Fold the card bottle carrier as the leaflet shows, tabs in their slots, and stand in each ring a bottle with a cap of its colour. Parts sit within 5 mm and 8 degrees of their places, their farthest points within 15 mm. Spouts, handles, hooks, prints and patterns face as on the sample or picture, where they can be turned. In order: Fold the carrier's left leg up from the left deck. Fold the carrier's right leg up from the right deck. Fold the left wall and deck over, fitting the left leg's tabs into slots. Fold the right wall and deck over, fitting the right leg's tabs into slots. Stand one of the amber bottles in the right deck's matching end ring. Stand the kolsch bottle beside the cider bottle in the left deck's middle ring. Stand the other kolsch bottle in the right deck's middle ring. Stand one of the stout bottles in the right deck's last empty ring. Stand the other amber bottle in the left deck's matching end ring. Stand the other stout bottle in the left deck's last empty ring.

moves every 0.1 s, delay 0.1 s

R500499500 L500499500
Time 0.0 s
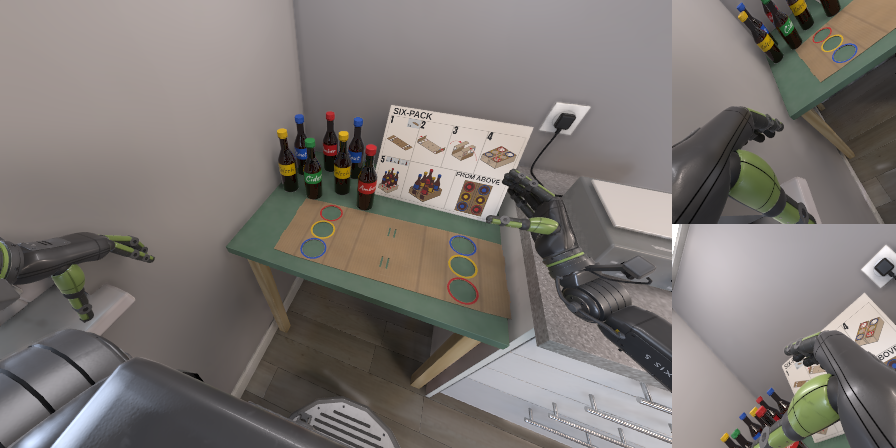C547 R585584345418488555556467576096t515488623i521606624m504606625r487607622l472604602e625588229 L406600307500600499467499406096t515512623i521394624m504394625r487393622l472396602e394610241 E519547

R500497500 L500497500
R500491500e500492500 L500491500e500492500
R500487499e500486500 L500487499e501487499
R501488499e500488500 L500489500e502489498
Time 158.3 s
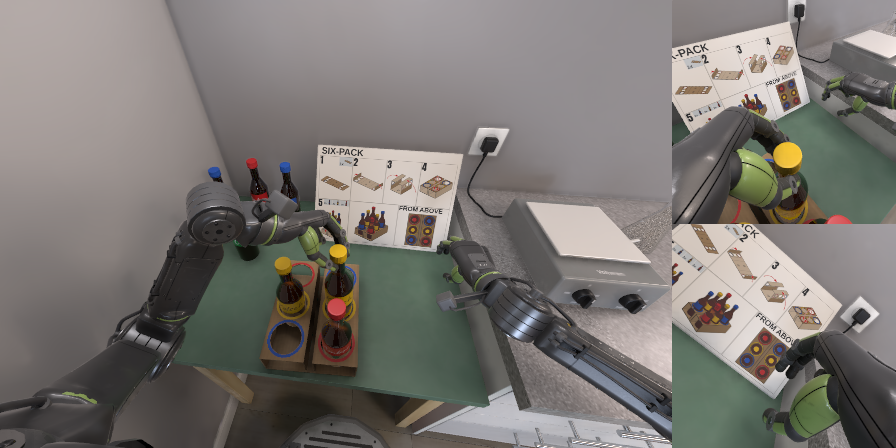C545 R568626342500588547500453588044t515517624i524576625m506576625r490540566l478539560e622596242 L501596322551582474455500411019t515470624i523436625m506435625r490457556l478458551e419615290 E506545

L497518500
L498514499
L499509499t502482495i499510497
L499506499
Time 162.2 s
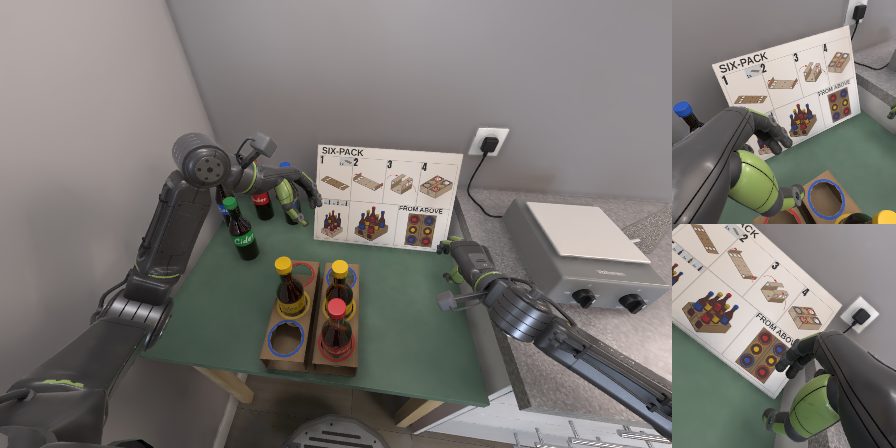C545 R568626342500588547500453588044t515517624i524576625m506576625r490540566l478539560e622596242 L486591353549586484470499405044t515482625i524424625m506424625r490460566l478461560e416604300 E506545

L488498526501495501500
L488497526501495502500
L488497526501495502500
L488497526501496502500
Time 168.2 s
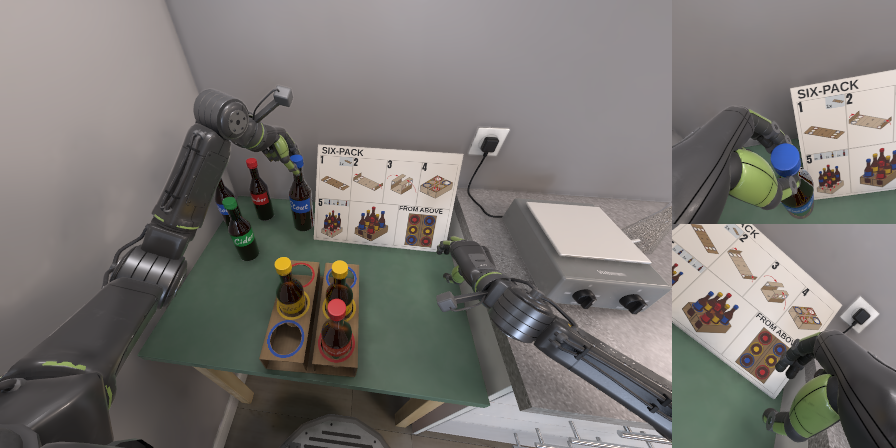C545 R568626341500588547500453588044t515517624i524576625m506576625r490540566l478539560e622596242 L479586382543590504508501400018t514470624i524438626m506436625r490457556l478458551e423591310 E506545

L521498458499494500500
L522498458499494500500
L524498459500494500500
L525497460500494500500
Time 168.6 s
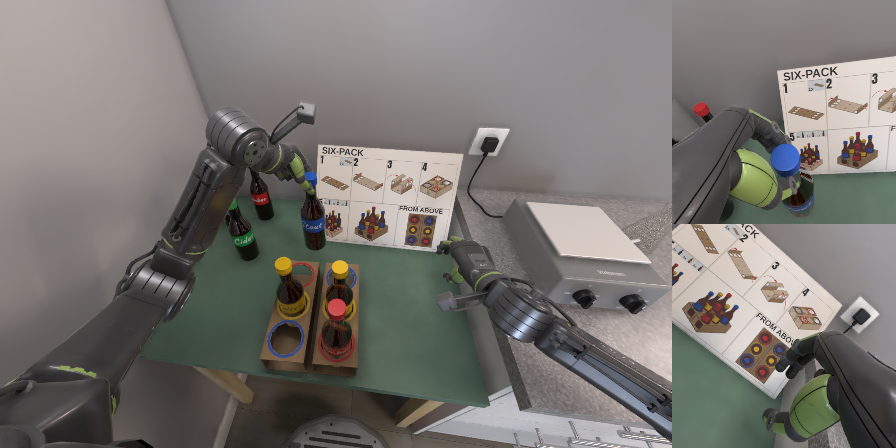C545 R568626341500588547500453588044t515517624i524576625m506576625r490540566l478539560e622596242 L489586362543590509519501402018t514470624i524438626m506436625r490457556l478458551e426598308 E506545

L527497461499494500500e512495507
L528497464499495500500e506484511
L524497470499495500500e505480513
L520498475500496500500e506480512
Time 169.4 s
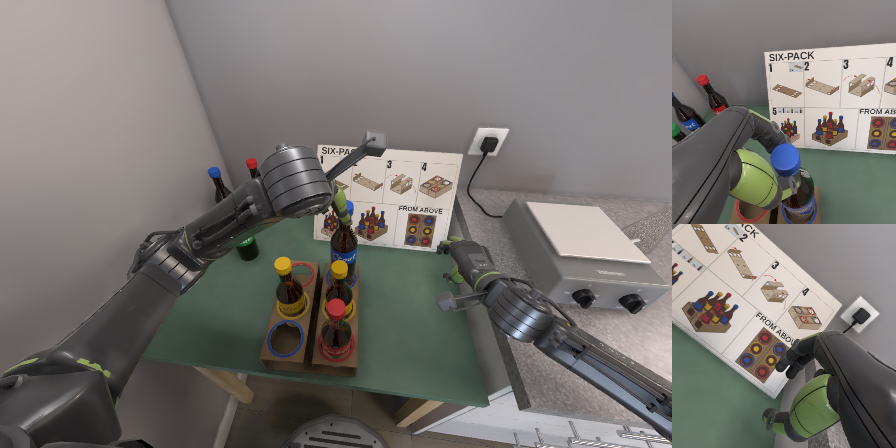C545 R567626342500588547500453588044t515517624i524576625m506576625r490540566l478539560e622596242 L505586341542590514531500405018t514470624i524438626m506436625r490457556l478458551e431588314 E506545

Le500499500
hold
Lt504481494i498511496
hold
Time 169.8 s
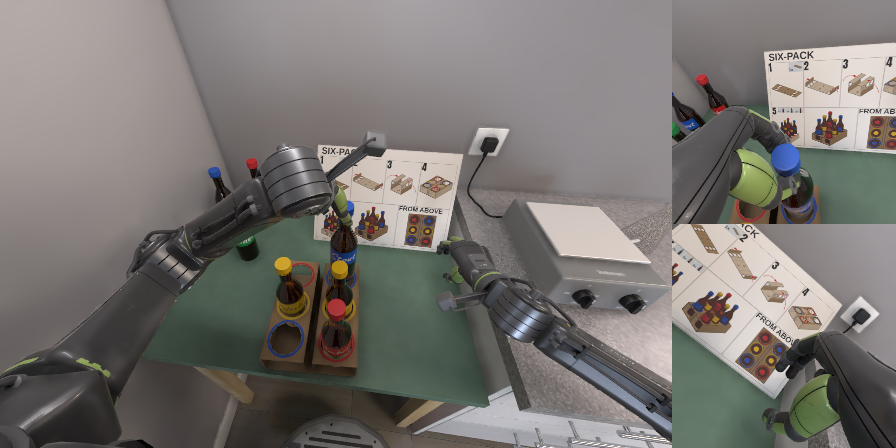C545 R568626341500588547500453588044t515517624i524576625m506576625r490540566l478539560e622596242 L505586341542590514531500405018t514470624i524438626m506436625r490457556l478458551e431588314 E506545

L498498498
L498500497e495496501
L497501497e492494501
L496500497e493494501
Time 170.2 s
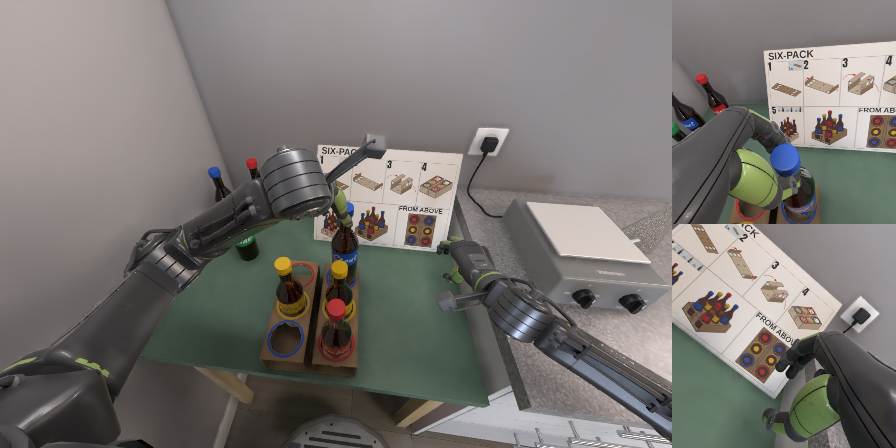C545 R567626341500588547500453588044t515517624i524576625m506576625r490540566l478539560e622596242 L505587341542590513530500405018t515470624i523438625m506436625r490457556l478458551e430587314 E506545

L497500497e493494501
L497501497e493495500
L497500498e494494500
L497501498e494495500
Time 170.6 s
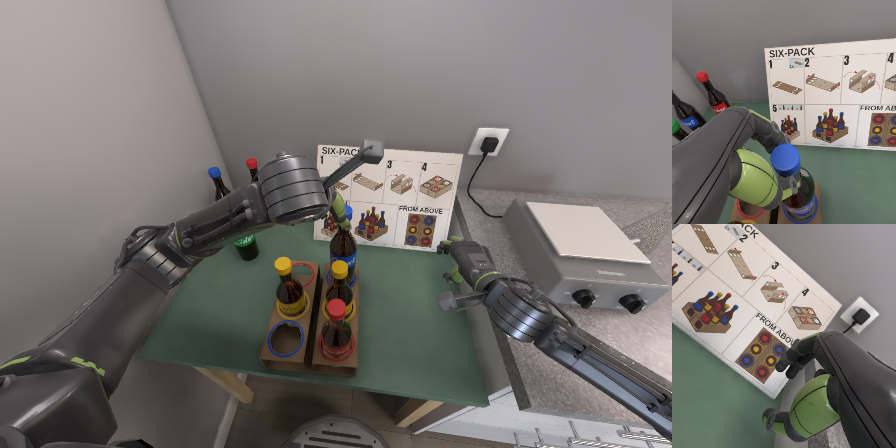C545 R568626342500588547500453588044t515517624i524576625m506576625r490540566l478539560e622596242 L504588340542590513530500405018t515470624i523438625m506436625r490457556l478458551e427585315 E506545

L498502497e494494501
L498504497e494495500
L498505498e494497499
L499505499e494497499
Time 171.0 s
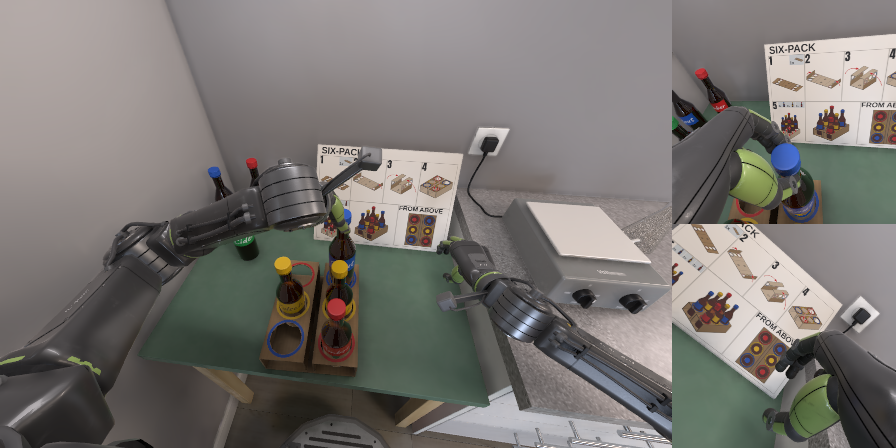C545 R568626342500588547500453588044t515517624i524576625m506576625r490540566l478539560e622596242 L504591340542590513530500405018t515470624i523438625m506436625r490457556l478458551e423583315 E506545

L499503499e496496500
Le498496501
hold
L498497499
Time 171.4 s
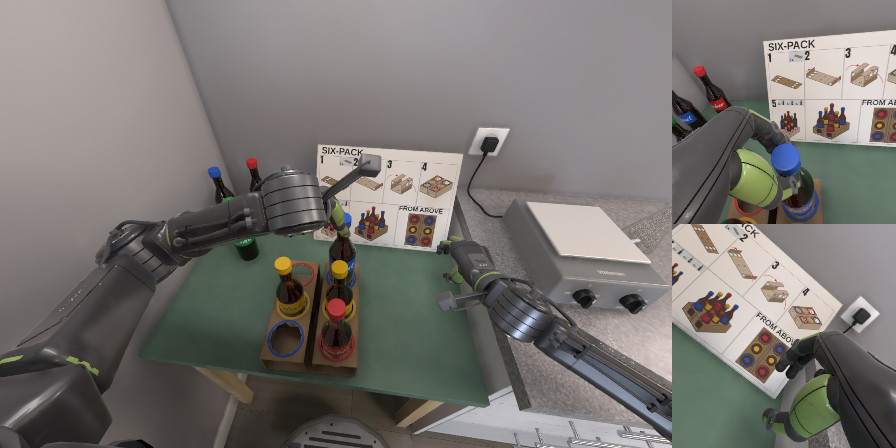C545 R567626341500588547500453588044t515517624i524576625m506576625r490540566l478539560e622596242 L504592340542590513530500405018t515470624i523438625m506436625r490457556l478458551e422582315 E506545

hold
L498502499
L498509499
L497515498
L496519498
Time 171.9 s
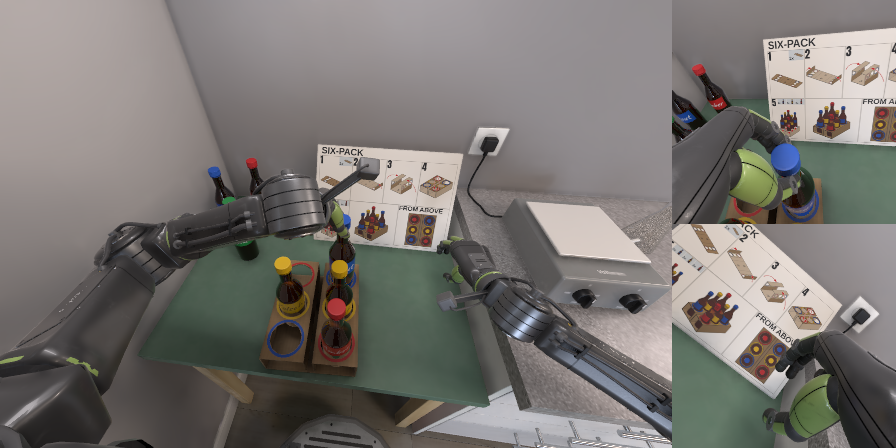C545 R568626342500588547500453588044t515517624i524576625m506576625r490540566l478539560e622596242 L504595340542590513530500405018t515470624i523438625m506436625r490457556l478458551e421583314 E506545

L496520498
L497518498
L498513499500499500500
L499508499
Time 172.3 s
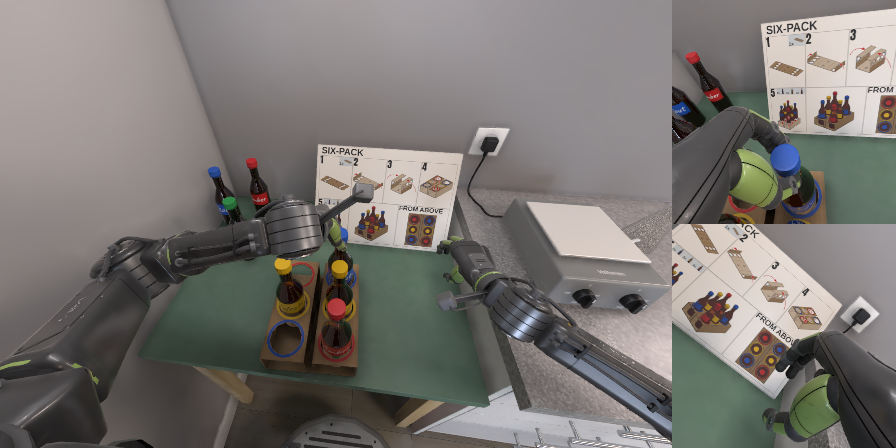C545 R568626342500588547500453588044t515517624i524576625m506576625r490540566l478539560e622596242 L503605339542590513531500405018t515470624i523438625m506436625r490457556l478458551e418589310 E506545

L499503499
hold
L499498498
hold
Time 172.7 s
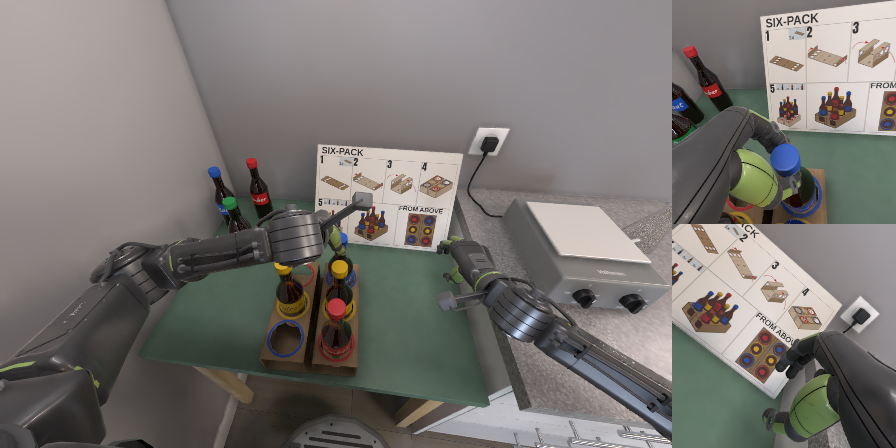C545 R568626342500588547500453588044t515517624i524576625m506576625r490540566l478539560e622596242 L503607340542590514531500405018t515470624i523438625m506436625r490457556l478458551e418590310 E506545

hold
L499499499t501490497i499505498m500505498
Lt501500500i500500501m500501500
L499498499t500502500i500498500m500498500
Lt500504500i500496500m500496500
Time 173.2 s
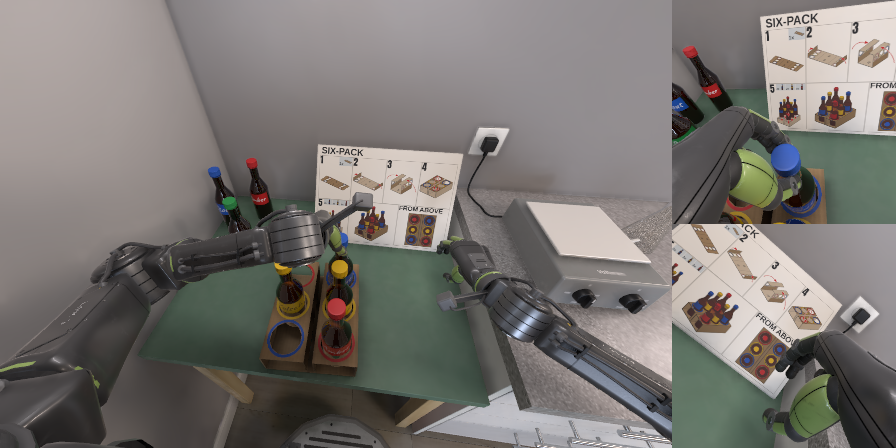C545 R568626342500588547500453588044t515517624i524576625m506576625r490540566l478539560e622596242 L503607340542590514531500405021t515472624i524436626m506436625r490457556l478458551e418590310 E506545

Lt500510500i500489499m500489500r500501502l500501501
Li500487499m500490500r501503503l501503503
Lt500506500m500494500r500502506l500501504
Li500498500r500501504l501501503
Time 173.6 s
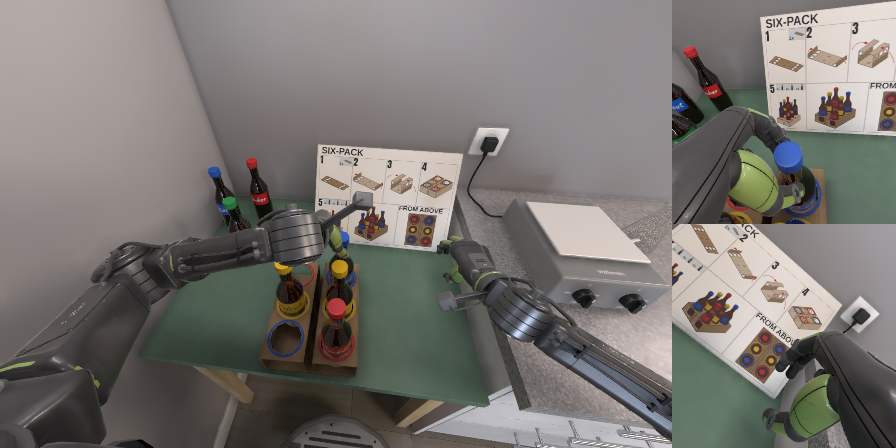C545 R568626342500588547500453588044t515517624i524576625m506576625r490540566l478539560e622596242 L503607340542590514531500405041t515481624i524424625m506425625r490460558l478460553e418590310 E506545

Lr500500503l500499504
Lr500500502l501501504
Lr500500502l501501504
Lr500500502
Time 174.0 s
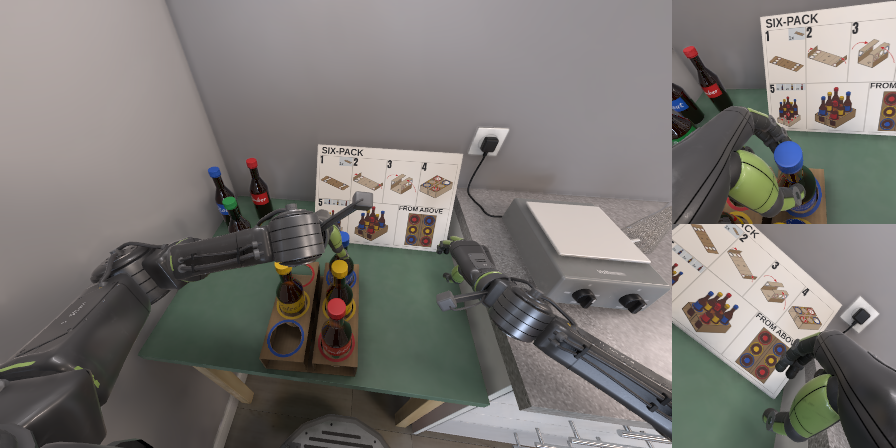C545 R568626342500588547500453588044t515517624i524576625m506576625r490540566l478539560e622596242 L503607340542590514531500405043t515482624i523424625m506425625r490460564l479461559e418590310 E506545

Lr500500502l500500501
L499498499r500500502
hold
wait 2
L498491498e499492503
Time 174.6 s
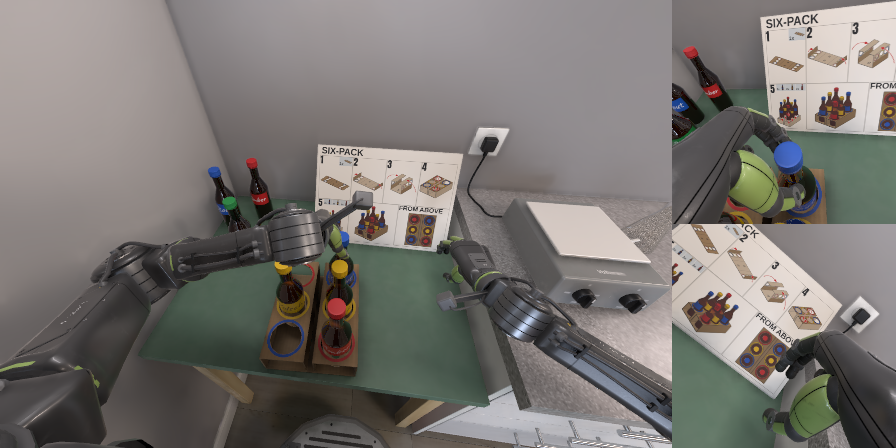C545 R568626342500588547500453588044t515517624i524576625m506576625r490540566l478539560e622596242 L503607340542590514531500405043t515482624i523424625m506425625r490460566l479461559e418590310 E506545

L496481498m500499500
L494471498
L491467500
L481473513501501499500
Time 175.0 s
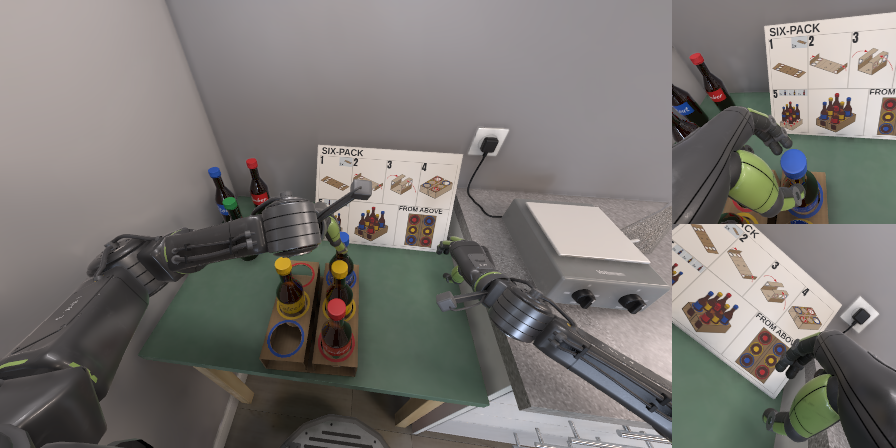C545 R568626342500588547500453588044t515517624i524576625m506576625r490540566l478539560e622596242 L502600339542590514531500405043t515482624i523424625m506424625r490460566l479461559e418586312 E506545

L471484527501501498500
L470492529501500497500
L475496525
L479498523501500498500
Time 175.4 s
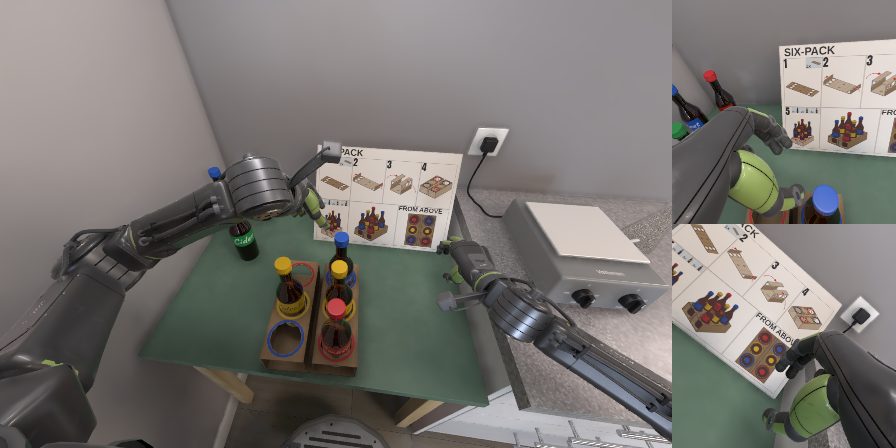C545 R568626342500588547500453588044t515517624i524576625m506576625r490540566l478539560e622596242 L492592349544589514530500405043t515482624i523424625m506424625r490460566l479461559e409582309 E506545

L479498523501500498500e482496490
L479498522501500498500e484494491
L479497522501500498500
L478498523501500498500
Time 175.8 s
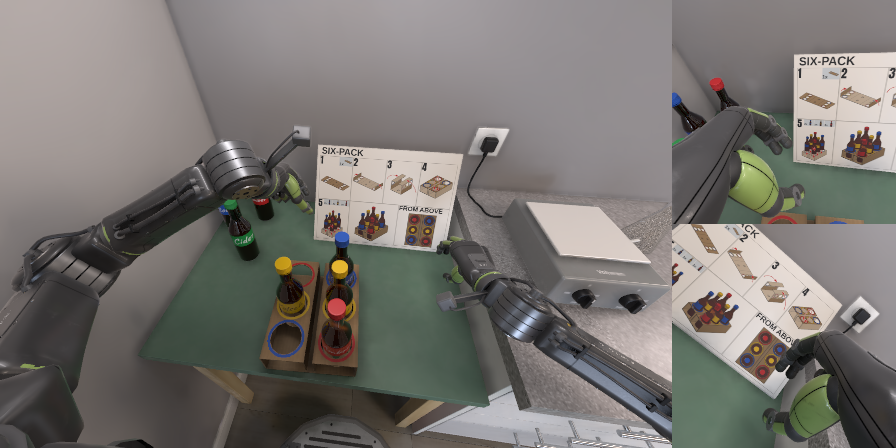C545 R568626342500588547500453588044t515517624i524576625m506576625r490540566l478539560e622596242 L483591360546587515530500405043t515482624i523424625m506424625r490460566l479461559e401580305 E506545

L478498523501500498500
L479498522501499498500
L479498522501499498500
L479497522501500498500
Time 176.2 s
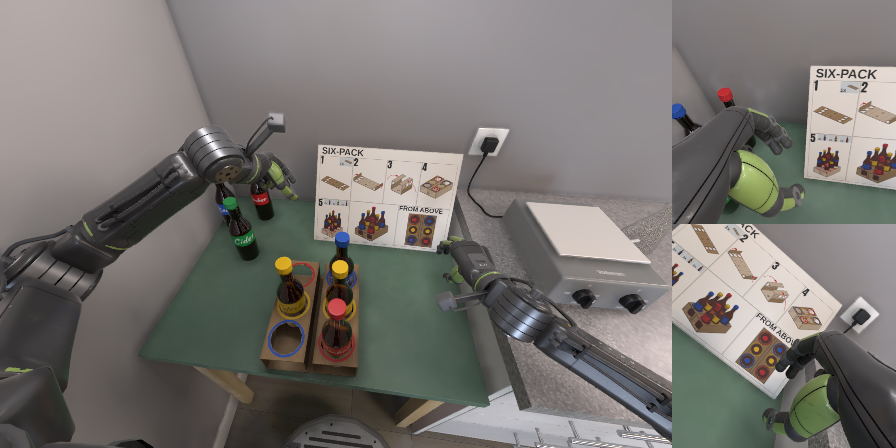C545 R568626342500588547500453588044t515517624i524576625m506576625r490540566l478539560e622596242 L473591372549586515530500405043t515482624i523424625m506424625r490460566l479461559e396579301 E506545

L479497522
L479498522501500499500
L479497523501500498500
L479498522501500498500
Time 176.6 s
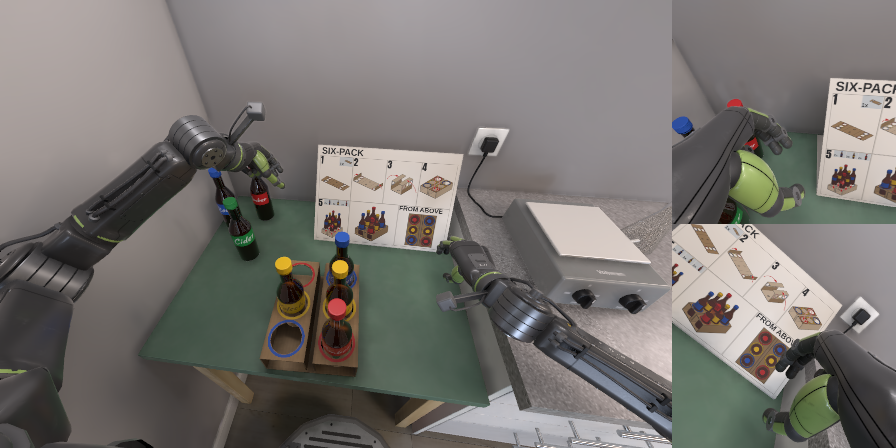C545 R568626342500588547500453588044t515517624i524576625m506576625r490540566l478539560e622596242 L465590381551585516530500405043t515482624i523424625m506424625r490460566l479461559e395579301 E506545

L477498523501500498500
L471499530501499498500
L467500537501499498500
L466503538501500498500
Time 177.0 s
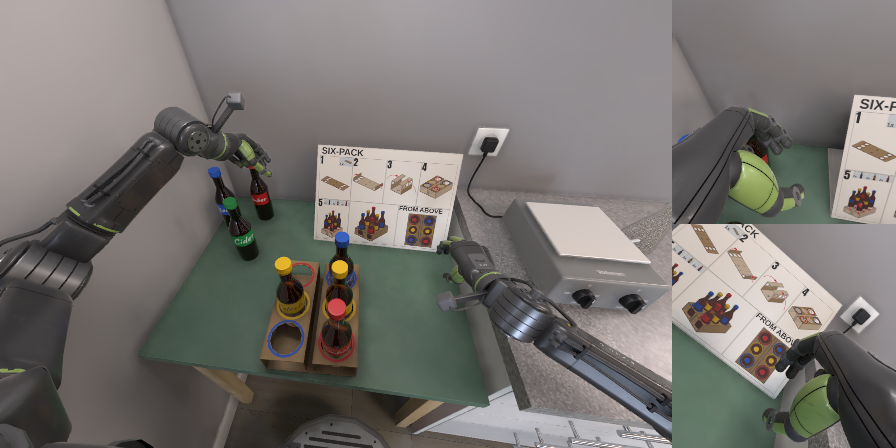C545 R568626342500588547500453588044t515517624i524576625m506576625r490540566l478539560e622596242 L455590393553583516530499405043t515482624i523424625m506424625r490460566l479461559e396578301 E506545

L469506536
L471507534
L473507530
L479506523
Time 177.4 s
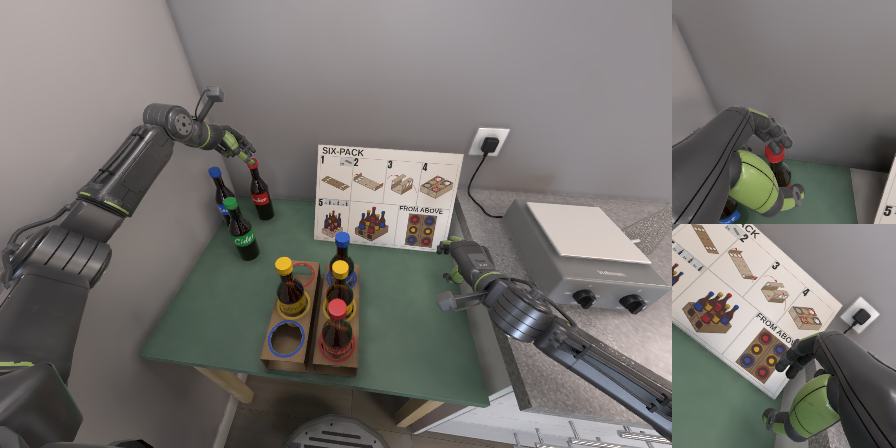C545 R568626341500588547500453588044t515517624i524576625m506576625r490540566l478539560e622596242 L441592410555582516529499404043t515482624i523424625m506424625r490460566l479461559e403575307 E506545

L486504516
L494501507
L499499501
hold
